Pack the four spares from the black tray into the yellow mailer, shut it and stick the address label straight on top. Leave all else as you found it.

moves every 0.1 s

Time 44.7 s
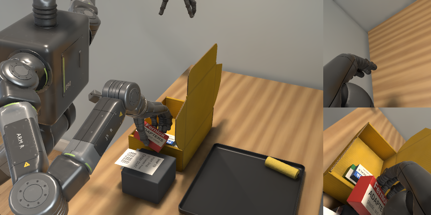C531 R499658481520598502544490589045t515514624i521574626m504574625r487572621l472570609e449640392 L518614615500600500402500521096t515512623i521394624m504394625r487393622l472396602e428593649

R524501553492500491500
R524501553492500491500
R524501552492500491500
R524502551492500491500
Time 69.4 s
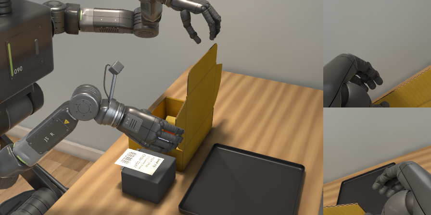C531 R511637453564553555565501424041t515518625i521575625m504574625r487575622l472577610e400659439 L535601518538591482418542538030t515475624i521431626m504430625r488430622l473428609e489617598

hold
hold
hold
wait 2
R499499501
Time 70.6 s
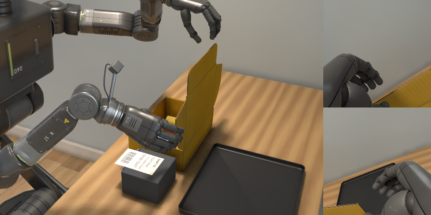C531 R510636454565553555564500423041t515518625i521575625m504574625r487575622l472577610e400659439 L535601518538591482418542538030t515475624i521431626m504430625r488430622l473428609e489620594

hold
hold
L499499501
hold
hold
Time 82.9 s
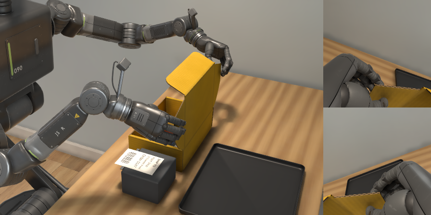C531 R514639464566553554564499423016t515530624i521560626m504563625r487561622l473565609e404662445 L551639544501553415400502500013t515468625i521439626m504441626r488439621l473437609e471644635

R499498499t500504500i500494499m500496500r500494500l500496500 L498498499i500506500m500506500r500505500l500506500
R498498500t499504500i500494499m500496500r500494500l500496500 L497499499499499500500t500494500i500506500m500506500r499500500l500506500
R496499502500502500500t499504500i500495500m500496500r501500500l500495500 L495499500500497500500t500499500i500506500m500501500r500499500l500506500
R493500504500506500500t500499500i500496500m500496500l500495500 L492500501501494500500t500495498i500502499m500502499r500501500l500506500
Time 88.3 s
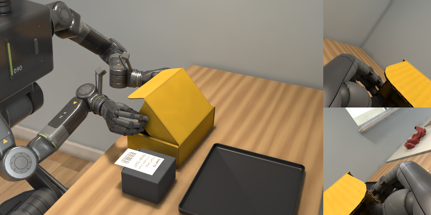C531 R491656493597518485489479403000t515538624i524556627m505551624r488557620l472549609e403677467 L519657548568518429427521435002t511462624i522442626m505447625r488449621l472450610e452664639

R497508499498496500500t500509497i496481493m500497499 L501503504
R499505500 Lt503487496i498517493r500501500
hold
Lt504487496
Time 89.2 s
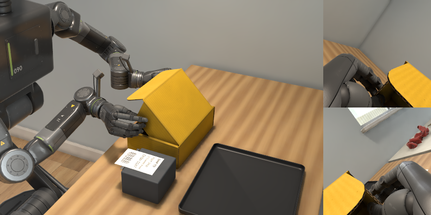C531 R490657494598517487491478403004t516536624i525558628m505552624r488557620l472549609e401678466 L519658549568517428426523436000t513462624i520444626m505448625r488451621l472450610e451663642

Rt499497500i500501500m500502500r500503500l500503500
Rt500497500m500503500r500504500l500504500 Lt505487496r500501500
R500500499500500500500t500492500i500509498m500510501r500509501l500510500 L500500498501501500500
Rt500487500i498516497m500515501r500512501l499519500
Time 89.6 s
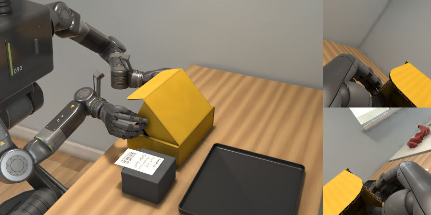C531 R491658494598518487491477403016t516530624i525563627m505559624r488565621l472557609e400678466 L519658549567517428426523437000t514462624i520445625m505448625r488452621l472450610e451663642

Rt500483500i496521495m500516501r500518501l500520501
Rt500482500i497517499m500517501r500514501l500521500 L499500499
Rt500482500i498513501m500518501r500519500l499520500
Rt500484500i500511501m500519500r500517500l501515499
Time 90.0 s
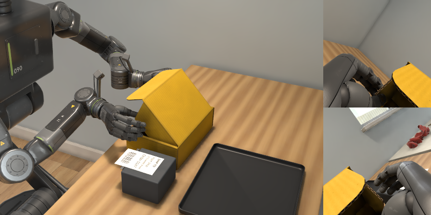C531 R491658494598518487491477403060t515508625i521585625m504581626r488586622l471586610e400678466 L519658549567518428426523437000t515462624i520446625m505448625r488452621l472450610e451663642

Rt500491500r500512499
Rt500497500i500504500r500503500l502505498
Rr500498500
hold
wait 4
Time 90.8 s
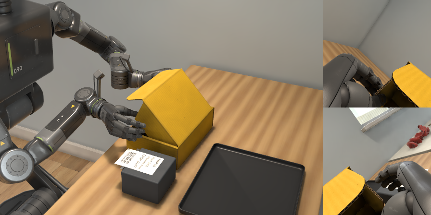C531 R491658494598518487491477403074t515502625i521591625m504591625r488592622l473591609e400678466 L519658549567518428426523437000t515461624i520446625m505448625r488452621l472450610e451663642

R496499501
R489499504
R482499507
R477499508501500502500
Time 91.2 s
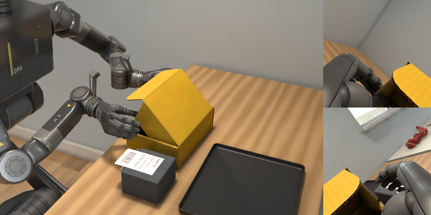C531 R486658496597518487491477403074t515502625i521591625m504591625r488592622l473591609e399679466 L519658549567518428426523437000t515461624i520446625m505448625r488452621l472450610e451663642

R477498503502501504500e485511508
R478498496503501505500e482511507
R481497485503501506500
R484496476504502506500
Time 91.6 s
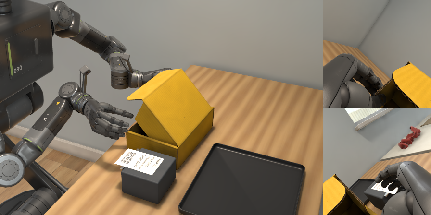C531 R478657493596526487492480402074t515502625i521591625m504591625r488592622l473591609e393683468 L519658549567518428426523437000t515461624i520446625m505448625r488452621l472450610e451663642

R492493471504501508500e487504495 Lt503487496m499501500r500501500
R503489472504500509500e496501497
R509486478501495510500e503495492
R510485486498490510500e506490482
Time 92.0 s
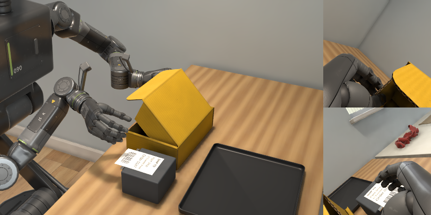C531 R479654484592538491497483402074t515502625i521591625m504591625r488592622l473591609e390683465 L519658548567518428426523437000t515462624i520446625m504448625r488453621l472450610e451663642

R507486492496485511500e504488477
R505486496496483511500e505487477
R505484499496483511500e507485478
R505484500496483511500
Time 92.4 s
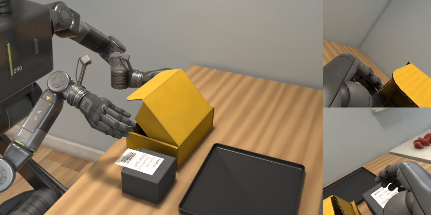C531 R481649483585551508522479405074t515502625i521591625m504591625r488592622l473591609e393678456 L519658548567518428426523437000t515461624i520446625m504448625r488453621l472450610e451663642

R506483501495483511500
R505484501495483511500 Lt502486495i500515494r500501500l500501500
R505484501496483511500
R506484502496483512500e515476479
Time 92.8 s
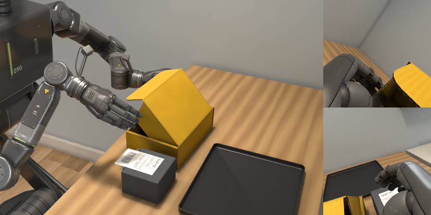C531 R483643485573565523546478414074t515502625i521591625m504591625r488592622l473591609e397671450 L519658549567518428426523437000t516462624i522446626m504449625r488454621l472451610e451663642

R506485502496483512500e515471478
R506486502496483511500e514472480
R506487503496482511500
R506488505496482511500
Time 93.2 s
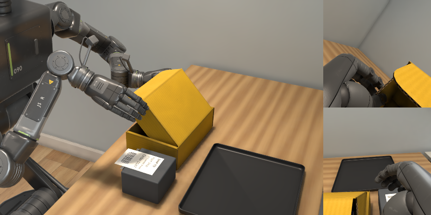C531 R485639486555576534568482429074t515502625i521591625m504591625r488592622l473591609e403660442 L519658548567518428426523437000t516462624i522446626m504449625r488454621l472451610e451663642

R506487506495483511500
R506488506496483511500
R507489508496483511500
R508489510495482510500
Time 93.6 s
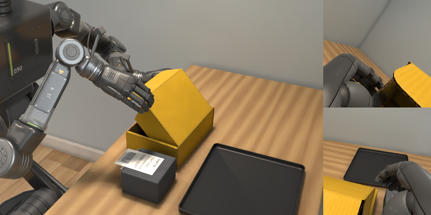C531 R487635489534585539585490448074t515502625i521591625m504591625r488592622l473591609e410652441 L519658548567518428426523437000t516462624i522446626m504449625r488454621l472451610e451663642

R510489515495482507500
R512490521495481505500
R514493526495481504500
R514495529495480504500
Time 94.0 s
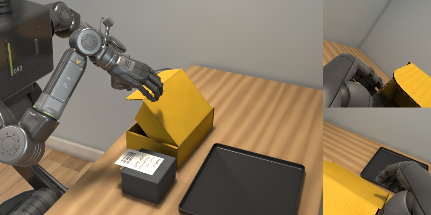C531 R492632498517590539596494472074t515502625i521591625m504591625r488592622l473591609e418644444 L519658548567518428426523437000t516462624i522446626m504449625r488454621l472451610e451663642

R514497530495480504500
R514499532495480504500e519478512
R514500532495480503500e518475510
R514500531495481503500e518477514
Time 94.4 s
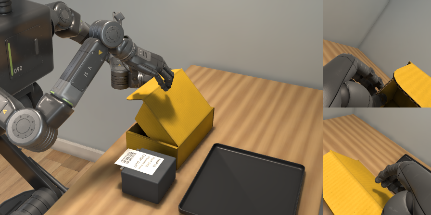C531 R497632511502594535600498500074t515502625i521591625m504591625r488592622l473591609e425636449 L519658548567518428426523437000t516462624i522446626m504449625r488454621l472451610e451663642

R514504530496482503500
R514509527496485503500
R512515520498489502500
R509516512
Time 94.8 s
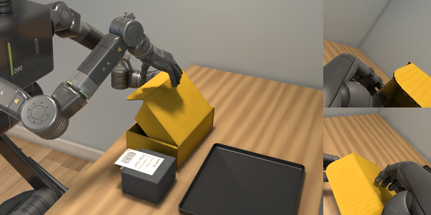C531 R502637520491595530598503519074t515502625i521591625m504591625r488592622l473591609e431632457 L519658548567518428426523437000t516462624i522446626m504449625r488454621l472451610e451663642

R506514505
R502507501500500499500
hold
hold
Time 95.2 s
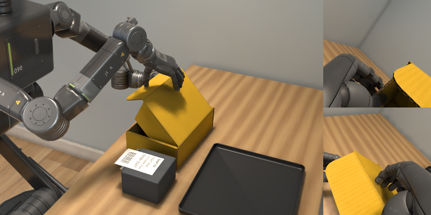C531 R504640521492595530598502519074t515502625i521591625m504591625r488592622l473591609e432634458 L519658548567518428426523437000t516462624i522446626m504449625r488454621l472451610e451663642

hold
Lt500493498i499508497
Lt500499500i500501500
Rt499501500 Lt500501500i500499500m500499500r500499500l500499500
Lt500501500i500498500m500498500r500498500l500498500
Lt500502499i500498499m500497500r500497500l500497500
Lt500503500i500498500m500496500r500496500l500496500
Lt500508500i500492500m500489500r500489501l500490500
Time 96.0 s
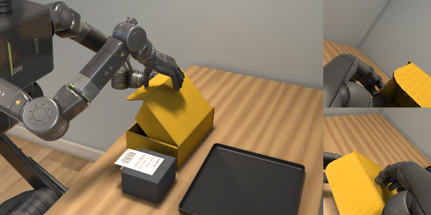C531 R504640521492595530598502519074t515502625i521591625m504591625r488592622l473591609e432634458 L519658548567518428426523437005t516465624i522443625m504446625r488451621l472448609e451663642

Lt499512500i499487500m500486500r500484501l500481500
Ri500499500 Lt499516500i499484500m500482500r500482501l500481500
Rt499501499 Lt499517500i499483500m500484500r500482500l501480500
Lt500518500i500483500m500482500r500481500l500480500
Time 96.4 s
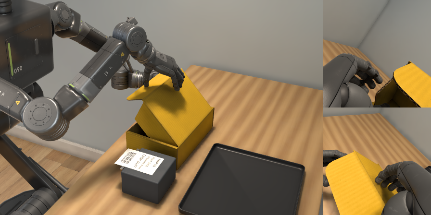C531 R504640521492595530598502519073t515503624i521591625m504591625r488592622l473591609e432634458 L519658548567518428426523437040t515481625i521425626m503426625r487430622l472426610e451663642

Lt500517499i500484499m500483500r500479500l500481498
Rt499501500 Lt500511500
Lt500505500i500495500r500491500
hold
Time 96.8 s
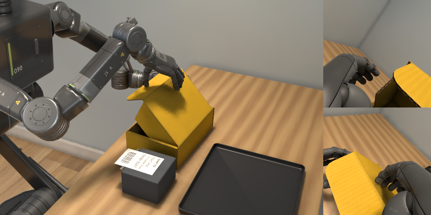C531 R504640521492595530598502519073t515503624i521591625m504591625r488592622l473591609e432634458 L519658548567518428426523437073t515497624i521410625m503410625r487410622l472407608e451663642

hold
Rt500501501i499499500
hold
hold
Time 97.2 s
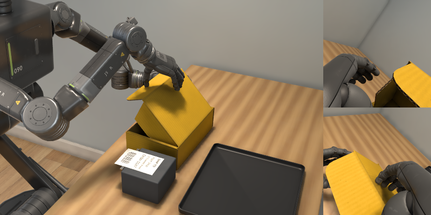C531 R504640521492595530598502519073t515503625i520591625m504591625r488592622l473591608e432634458 L519658548567518428426523437073t515497625i521409626m503409625r487409622l472407608e451663642

hold
L496498501
Ri501500500 L492499505
Rt499500500 L487499509
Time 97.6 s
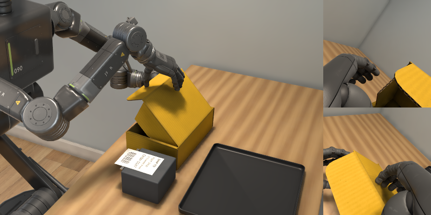C531 R504640521492595530598502519073t515503625i521591625m504591625r488592622l473591608e432634458 L517658550567518428426523437073t515497625i521409626m503409625r487409622l472407608e450662643

L484499512501500502500
Rt500499500 L487498515502499504500
L494497519503499505500e500479519
L504496522504499506500e503473520
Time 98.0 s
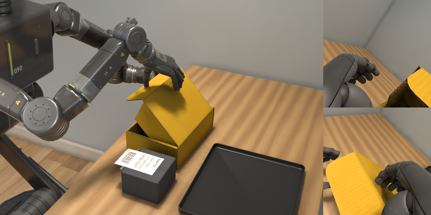C531 R504640521492595530598502519073t515503625i521591625m504591625r488592622l473591608e432634458 L514658556566523429425521437073t515497625i521409626m503409625r487409622l472407608e448658649

L511495524504499506500e504468521
L519493520505499507500
L526491510506500507500
L528490501509503505500
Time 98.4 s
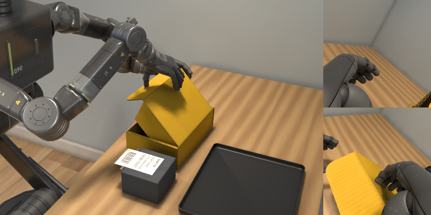C531 R504640521492595530598502519073t515503625i521591625m504591625r488592622l473591608e432634458 L522656563564534431424518438073t515497625i521409626m503409625r487409622l472407608e451647655

L523491496512508502500
L517492493515512500500
L514491491515514499500
L514491489515514499500
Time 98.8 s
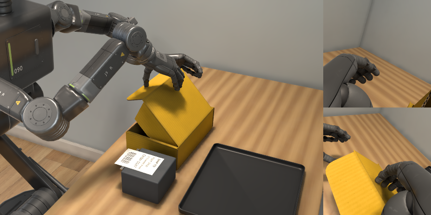C531 R504640521492595530598502519074t515502625i521591625m504591625r488592622l473591608e432634458 L529654560553548430415528455073t515497625i521409626m503409625r487409622l472407608e455641655

Ri500499501 L514491489515514499500
L513492488515514499500
L513491488515514499500
R498500500t500504500i500498500m500499500r500496500l499498501 L513491487515514499500
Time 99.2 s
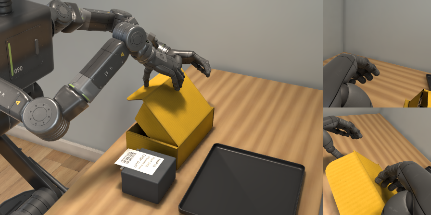C531 R504639521492595530598502519073t515502625i521591626m504591625r488591622l473591608e432634458 L535652556540562432409535479073t515497625i521409626m503409625r487409622l472407608e459636654

R497502500500500499500t500507500i500497500m500498500r500494500l499497501 L514491487515514499500
R496503500t500506500 L513492487516514499500
R495504500500500498500t500505500i500496500m500497500r500497500l500497500 L513492487516514498500
R495504500t500505500i500495500m500497500r500497500l500497500 L512492487515514498500
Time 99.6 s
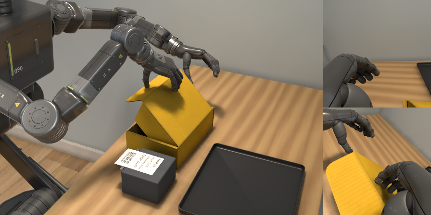C531 R503641522494595530598500519067t516507625i521590626m504588625r488585622l472587609e431635458 L540649551528575440408538504073t515497625i521409626m503409625r487409622l472407608e464632650

R495504500500500498500m500497500 L512492487515514499500
R495504500t499504500i500495500m500497500r500497500l500498500 L511493486515514499500e518485483
R495504500501500498500t499502500r500497500l500498500 L511494485516514499500
R495504500t499500500l500498500 L510494486516514498500
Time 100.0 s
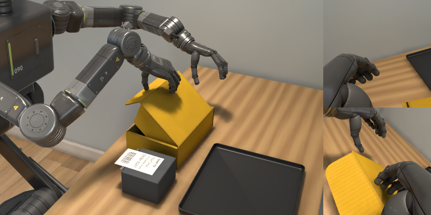C531 R502643522496595531598498519061t516510625i522588626m504586625r488582622l472584609e429638457 L545648546519586452411536529073t515497625i521409626m503409625r487409622l472407608e471626644

R495503500501500498500t499499500 L509495486515514499500
R495503500500500498500t499498500i499498500 L507496485515514499500
R495504500500500498500 L507497484515514499500
R495504500500500498500 L506497484515514498500
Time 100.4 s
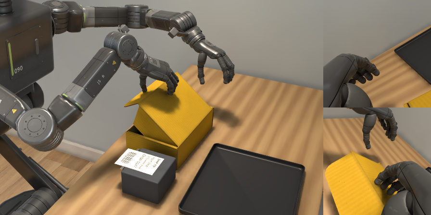C531 R500644522499595531598495518063t515509625i521587626m505586625r488581622l472583609e428640455 L548647541512594467419528552073t515497625i521409626m503409625r487409622l472407608e478623635

R495504500t500499500 L506498484515514498500
R495504500500500499500 L505499484513515497500
R496504500500501498500t500496500i500503500m499504500r499504500l500501500 L504500484509516496500
R496503500r499510500l500510498 L503501483505518495500
